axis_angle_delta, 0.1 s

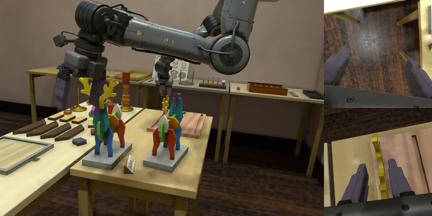R 406 -562 131, 0 -59 -81, -100 1 0, 36. L 424 400 284, 22 1 -98, -33 -94 -8, 94. Base. Camera 77 986 452, 21 -94 -25, -97 -23 6

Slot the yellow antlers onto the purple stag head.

right position: 0.0 0.0 -0.2; rotation: -0.22 -0.14 0.97 0.1
base: 0.0 0.0 0.0
